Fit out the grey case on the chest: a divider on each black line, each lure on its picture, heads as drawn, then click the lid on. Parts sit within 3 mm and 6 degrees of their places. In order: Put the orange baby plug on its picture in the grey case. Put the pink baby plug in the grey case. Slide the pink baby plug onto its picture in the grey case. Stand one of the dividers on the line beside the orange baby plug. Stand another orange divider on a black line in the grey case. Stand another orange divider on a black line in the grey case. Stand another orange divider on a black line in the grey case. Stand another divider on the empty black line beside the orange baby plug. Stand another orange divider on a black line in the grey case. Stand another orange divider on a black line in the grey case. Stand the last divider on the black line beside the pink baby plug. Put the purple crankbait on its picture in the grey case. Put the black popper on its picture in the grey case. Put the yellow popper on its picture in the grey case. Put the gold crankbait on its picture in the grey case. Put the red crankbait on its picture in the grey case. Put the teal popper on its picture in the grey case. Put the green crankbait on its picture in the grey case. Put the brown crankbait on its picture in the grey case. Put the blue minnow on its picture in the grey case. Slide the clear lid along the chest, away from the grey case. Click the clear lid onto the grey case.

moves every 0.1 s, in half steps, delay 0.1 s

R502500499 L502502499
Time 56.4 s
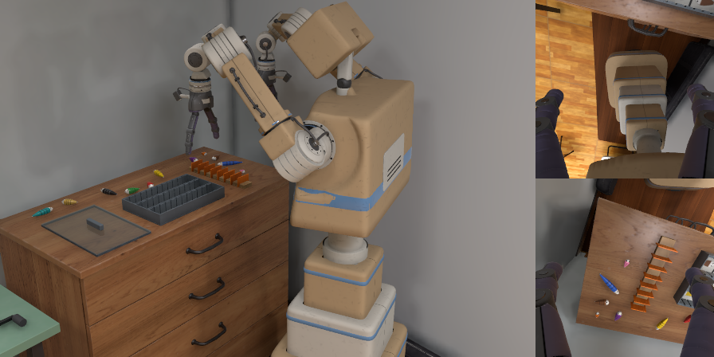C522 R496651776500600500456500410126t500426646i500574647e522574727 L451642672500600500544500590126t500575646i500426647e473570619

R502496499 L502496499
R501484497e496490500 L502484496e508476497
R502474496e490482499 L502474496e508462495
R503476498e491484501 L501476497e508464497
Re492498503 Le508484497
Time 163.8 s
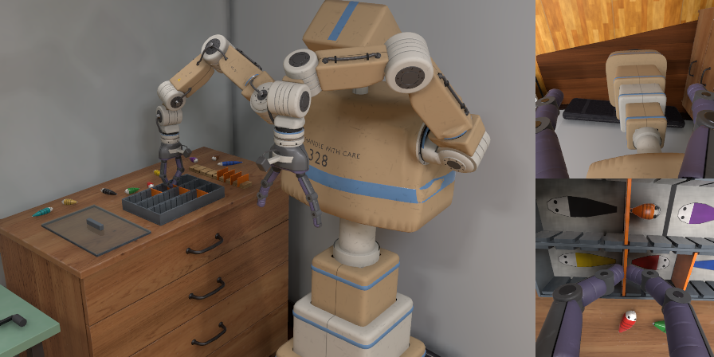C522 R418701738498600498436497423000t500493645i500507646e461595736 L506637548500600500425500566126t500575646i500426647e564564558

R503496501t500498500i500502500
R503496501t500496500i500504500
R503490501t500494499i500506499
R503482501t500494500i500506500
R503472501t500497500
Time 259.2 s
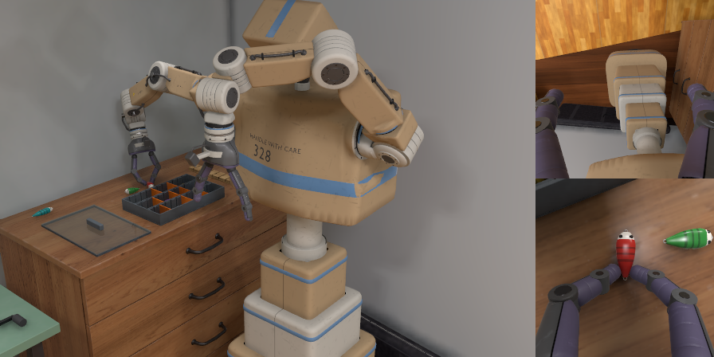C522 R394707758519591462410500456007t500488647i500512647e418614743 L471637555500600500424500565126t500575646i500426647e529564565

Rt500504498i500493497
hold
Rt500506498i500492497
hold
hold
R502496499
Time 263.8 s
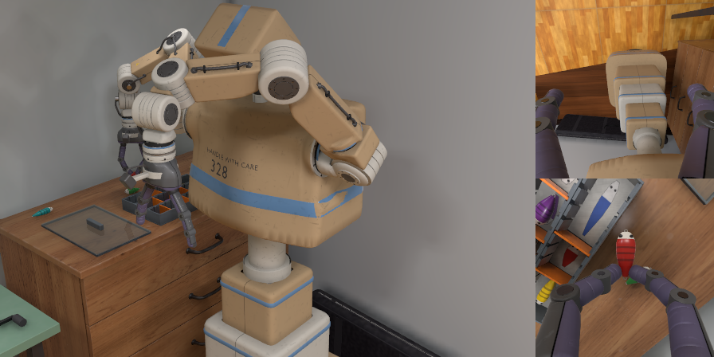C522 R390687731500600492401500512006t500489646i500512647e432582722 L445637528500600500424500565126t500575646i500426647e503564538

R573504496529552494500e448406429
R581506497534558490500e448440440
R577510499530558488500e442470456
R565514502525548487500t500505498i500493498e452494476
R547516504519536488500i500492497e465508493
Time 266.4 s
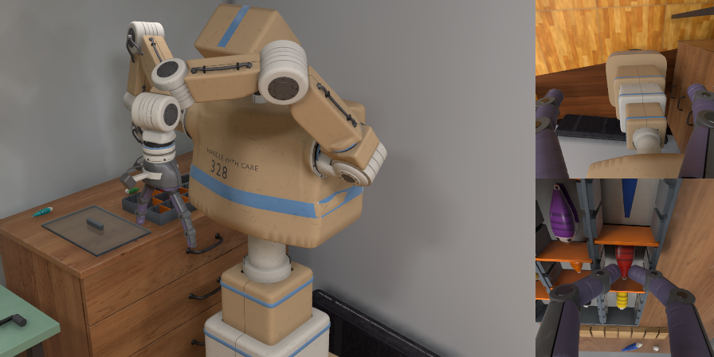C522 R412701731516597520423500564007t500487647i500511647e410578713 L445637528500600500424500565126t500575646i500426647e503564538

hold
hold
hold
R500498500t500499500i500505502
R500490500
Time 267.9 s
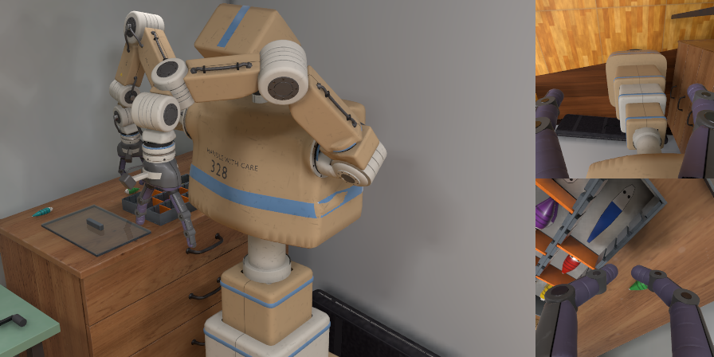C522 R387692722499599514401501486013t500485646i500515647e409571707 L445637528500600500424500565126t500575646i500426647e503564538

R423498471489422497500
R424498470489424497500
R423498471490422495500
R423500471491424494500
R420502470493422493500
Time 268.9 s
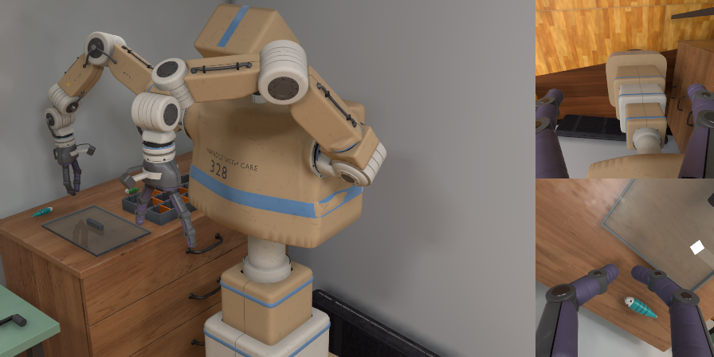C522 R340693704510599502512501401012t500486646i500514647e381585691 L445637527500600500424500565126t500575646i500426647e503564538

R422506466502424492500e441546424
R422508466504424491500
R426510469505428492500
R436512474506436494500
R454514479505450497500
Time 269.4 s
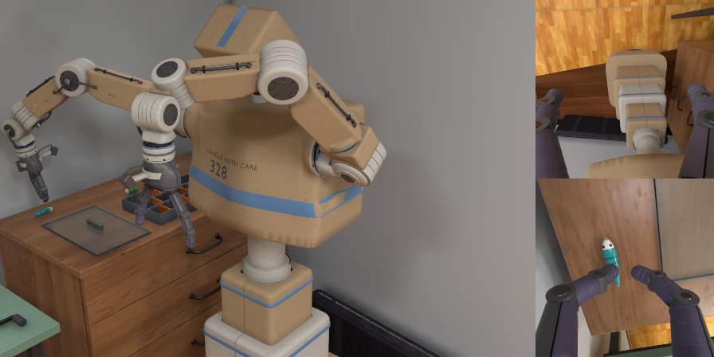C522 R322695696514598513568500426012t500486646i500514647e368600672 L445637527500600500424500565126t500575646i500426647e503564538

R470512486503466498500
R487506494
R497502499501496502500
hold
hold
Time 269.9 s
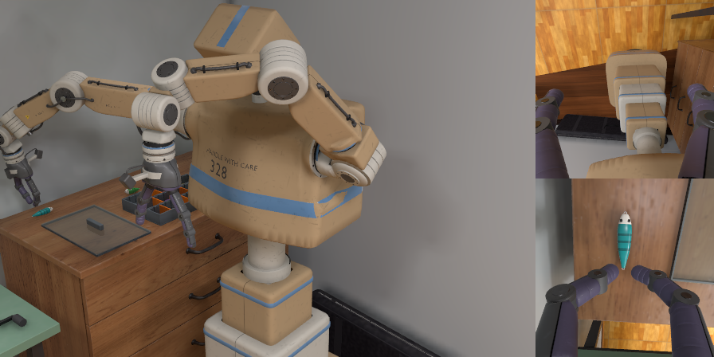C522 R317696694513598517578500438012t500486646i500514647e366605668 L445637527500600500424500565126t500575646i500426647e503564538

R504524507489500509500t500497500i500503500
R505548508481500514500
R507546507484500512500
R505532504491500508500
R503520501
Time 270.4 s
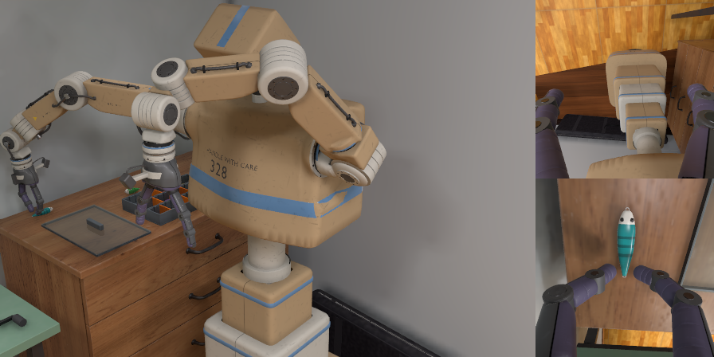C522 R318706695505600506579500438018t500483646i500517647e368607676 L445637527500600500424500565126t500575646i500426647e503564538

R501514502
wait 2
Rt500499500
hold
Rt500505500i500495500
hold
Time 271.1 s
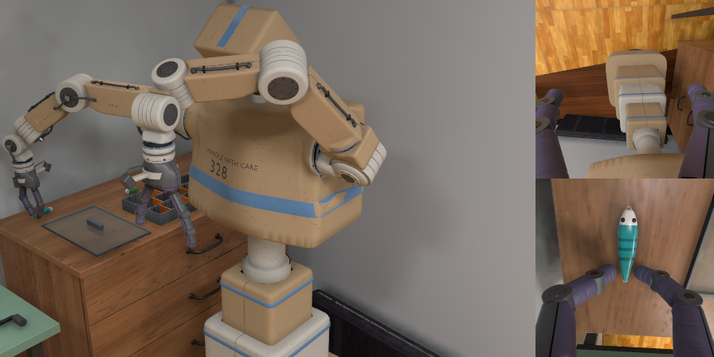C522 R318707695504600506579500438017t500483646i500517647e368608676 L445637527500600500424500565126t500575646i500426647e503564538

Ri500495500
Rt500505500i500495500
R504500500t500505500i500495500
Rt500503500i500498500
Rt500503498i500495497
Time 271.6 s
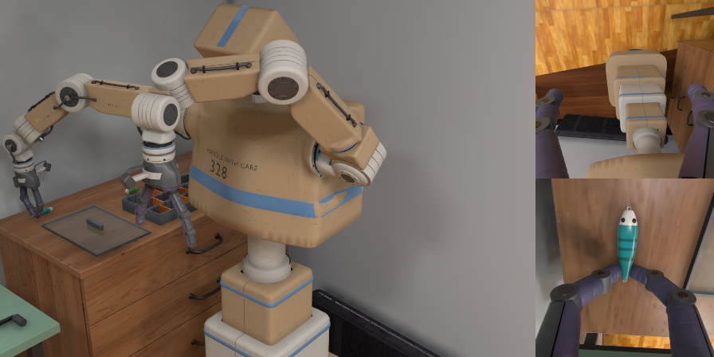C522 R318707695504600506579500438007t500489647i500512647e368608676 L445637527500600500424500565126t500575646i500426647e503564538

Rt500504497i500493496
Rt500506498i500491497
Rt500505499i500494499
hold
Ri500494498
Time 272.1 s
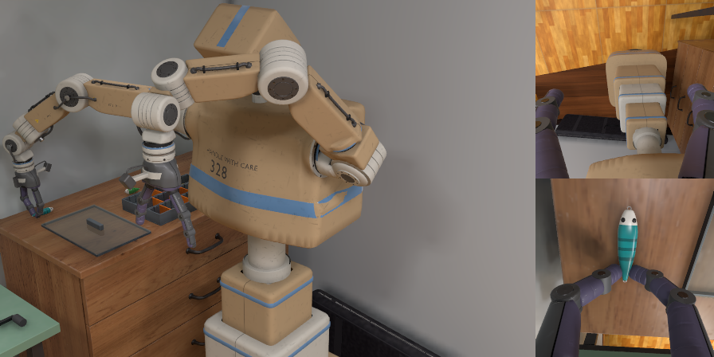C522 R318707695504600506579500438005t500489647i500512647e368608676 L445637527500600500424500565126t500575646i500426647e503564538

R502494499t500504498
R502486499
R503468501
R503450501
R503430501
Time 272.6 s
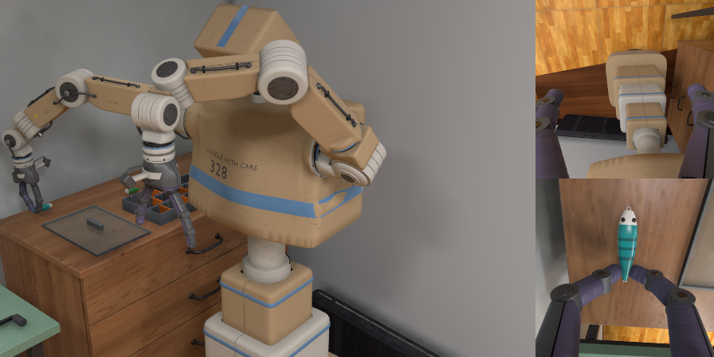C522 R318698695504600506579500438005t500489646i500512647e368603676 L445637527500600500424500565126t500575646i500426647e503564538

R503420501
R503446501500500500500
hold
hold
hold
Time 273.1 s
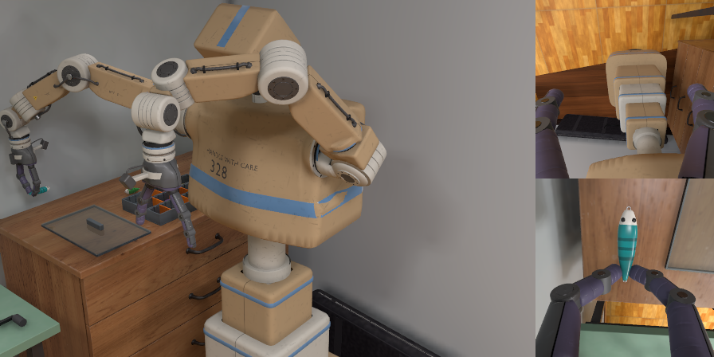C522 R318689696504600505579500438005t500489646i500512647e371595676 L445637528500600500424500565126t500575646i500426647e503564538

R504500500
B493501500
B481502500
B467504501
B456506501
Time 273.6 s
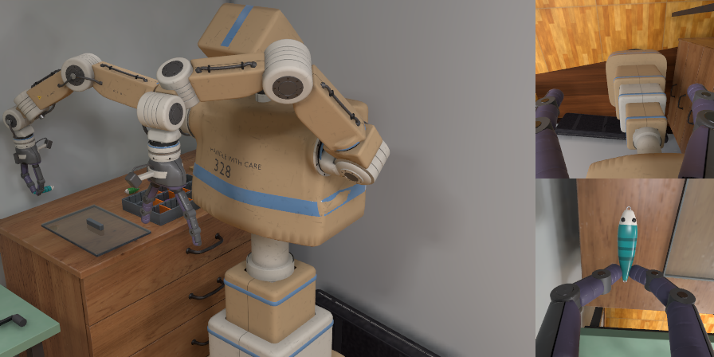C522 R323689701504600506579500438005t500489646i500512647e376594681 L451637533500600500424500565126t500575646i500426647e509563543

B448507501
B442507501
B440507501
B440507500
B445507500
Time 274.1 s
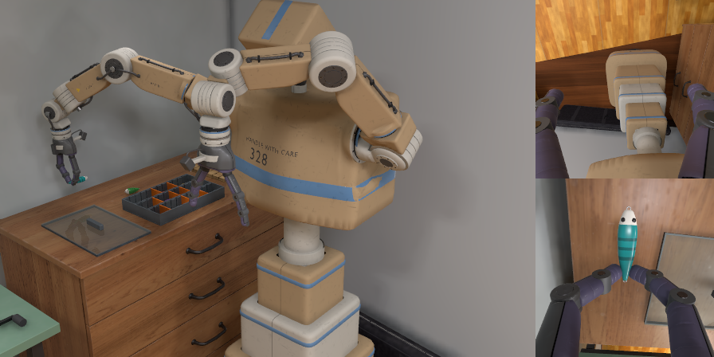C522 R346689721504600505579500438005t500489646i500512647e399594702 L475637554500600500424500565126t500575646i500426647e532564564

B454506501
B463504501
B476503500
B489502500
hold
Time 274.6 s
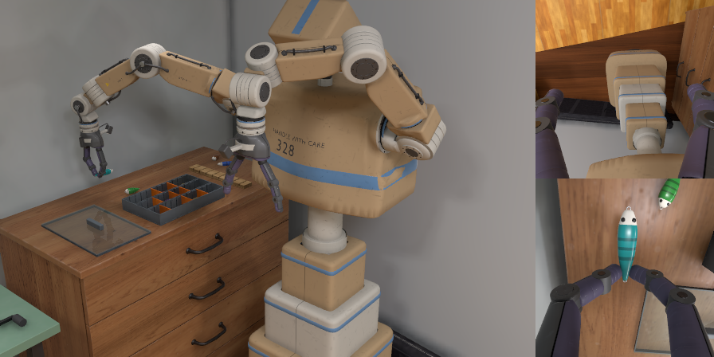C522 R359689732504600505579500439005t500489646i500512647e412595713 L487637565500600500424500565126t500575646i500426647e545564575

hold
hold
hold
hold
hold
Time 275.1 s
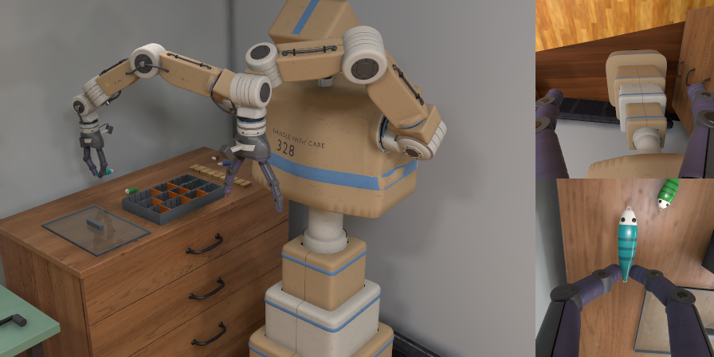C522 R359689732504600506579500439005t500489646i500512647e412594713 L487637565500600500424500565126t500575646i500426647e545564575

R516496495498484501500
R530490491495466503500
R544488487493450504500
R553492483490438504500
R560494479489428502500
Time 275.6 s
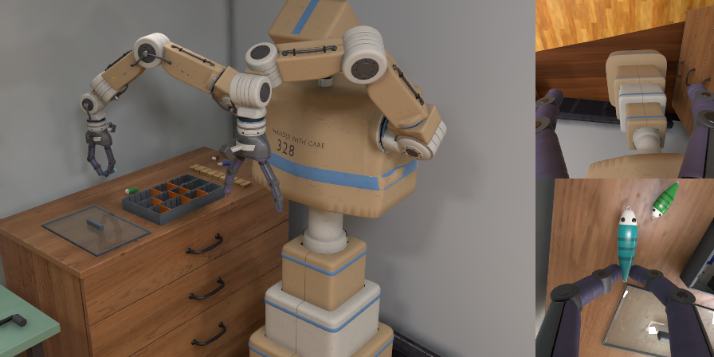C522 R368687729500600500597500477005t500489646i500512647e416584714 L487637565500600500424500565126t500575646i500426647e545564575

R560494479488424500500
R560496479487424499500
R560498479487424499500i500493497
R563498480488424496500i500492497e506482480
R560498479490424495500t500505498i500491496
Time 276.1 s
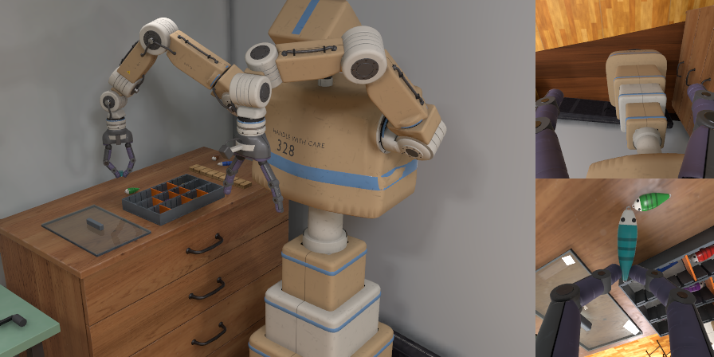C522 R383686723504600491591500540005t500489646i500511647e420576711 L487637565500600500424500565126t500575646i500426647e545564575

R559500477490424492500
R557502478490426492500i500492497
R559504477491424489500t500504499i500494498
R559504477493422488500
R558504476495422489500e504490465
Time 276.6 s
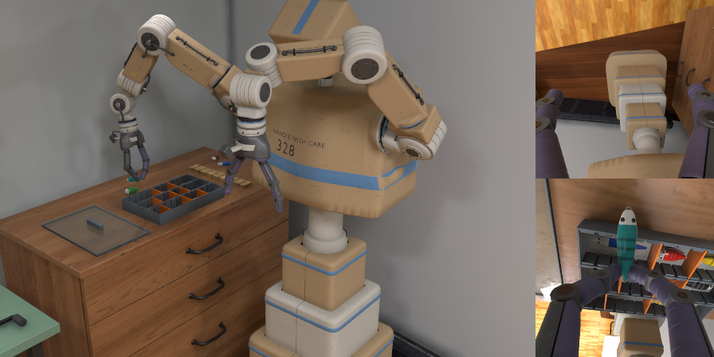C522 R399686717519598491542500591005t500489647i500511647e420574700 L487637565500600500424500565126t500575646i500426647e545564575

R560506474497424488500e511482479
R560506474499424487500e514482484
R561506473500422488500e515482490
R561508473501424487500e512486500
R561508473504424488500e505492497
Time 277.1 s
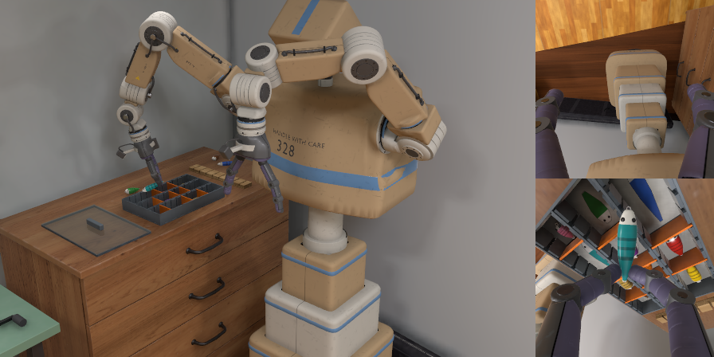C522 R415688710530595509471500596005t500489647i500511647e423570697 L487637565500600500424500565126t500575646i500426647e545564575

R558510476505428490500e501498490
R553510479506434491500e497504483
R543512482505448492500e492510484
R530512488504466495500e490512488
R517510494503482498500e493508493
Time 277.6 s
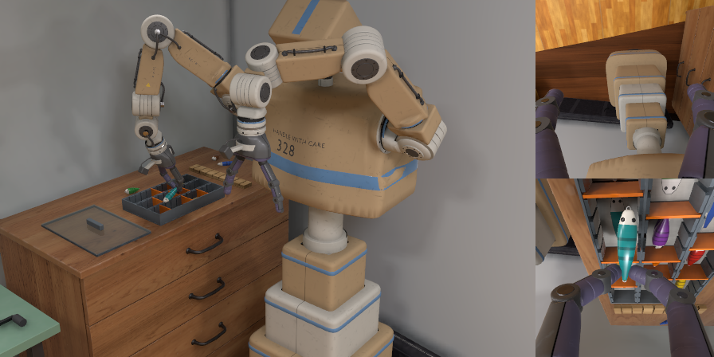C522 R427691705527592530425500566005t500489647i500511647e421572694 L487637565500600500424500565126t500575646i500426647e545564575

Re499502498
hold
hold
R503520501498498501500e486516509
R503538501498496501500e473536517
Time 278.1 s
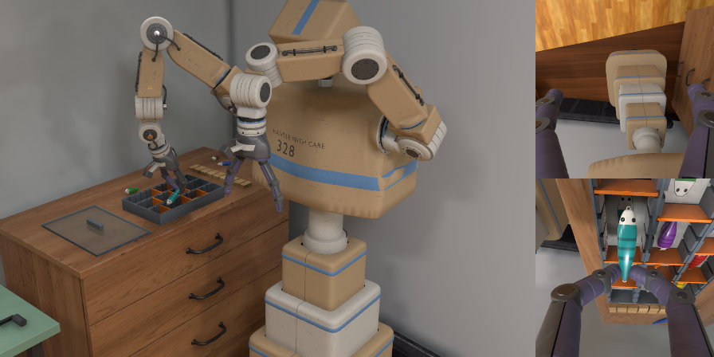C522 R428692705526592530424500564005t500489647i500511647e420574694 L487637565500600500424500565126t500575646i500426647e545564575

R502540499498496501500e472542520
R502534499e478538518
R503524501e486526516
R503514501e492518517
R502508499500498500500e494512513
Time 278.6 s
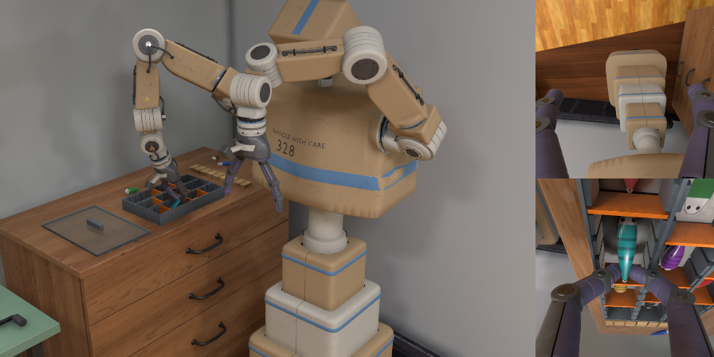C522 R428700705525592530422501563005t500489647i500511647e414583699 L487637565500600500424500565126t500575646i500426647e545564575

Re496508509
hold
hold
Rt500504498i500496498
Rt500501499i500499499
Rt500499500i500501500
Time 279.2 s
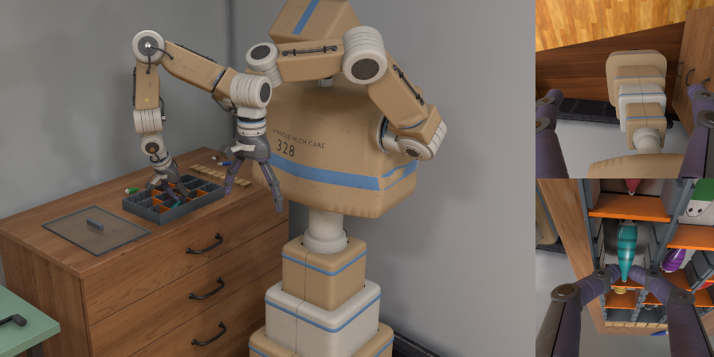C522 R428700704525592531422500562005t500489647i500511647e414584701 L487637565500600500424500565126t500575646i500426647e545564575

Rt500497500i500504500
Rt500496500i500505500
hold
Ri500505501
Ri500506502
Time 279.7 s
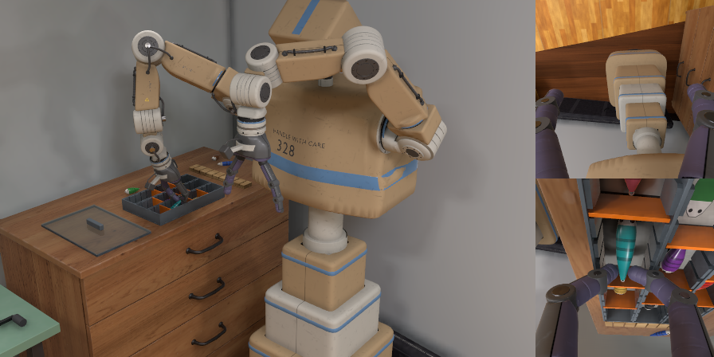C522 R428701704525592531422500562009t500485647i500511645e414584701 L487637565500600500424500565126t500575646i500426647e545564575

Ri500507502
R503498501e501500509
R503492501i500508503e503498517
R501480502i500507502e509490525
R499470503498502501500i500505502e516478530
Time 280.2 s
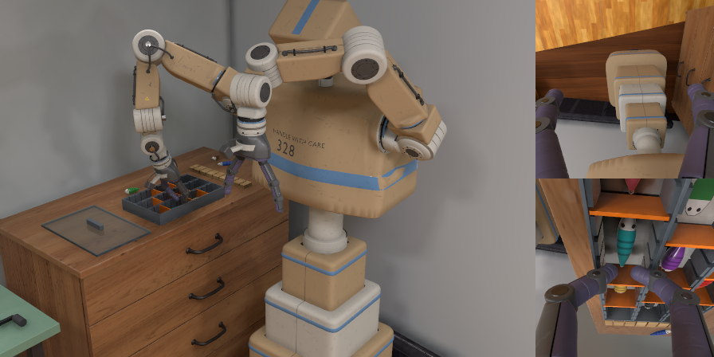C522 R428699704525592531422500562016t500484647i500517647e415583704 L487637565500600500424500565126t500575646i500426647e545564575

R487470517493504507500i500499500
R468478536485508514500t500501499i500496499
R451486554478512521500
R441492568471514525500i500497499e566472598
R434496575470516531500e569476584
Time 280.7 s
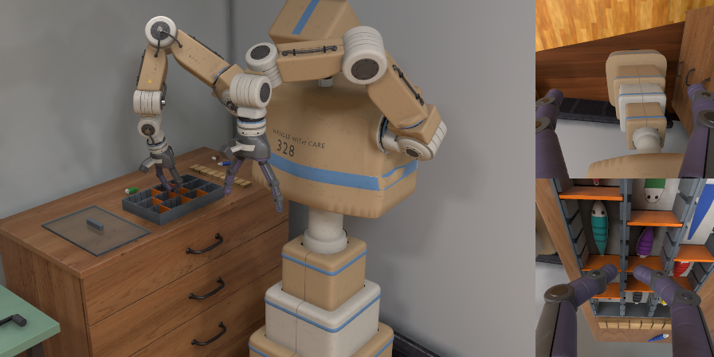C522 R419693713515598516427501568014t500485646i500516647e427575725 L487637565500600500424500565126t500575646i500426647e545564575

R428498581467520535500e565486573
R427502583468520536500i500499500
R428506585471518537500
R434510579474518538500
R442512569476516534500
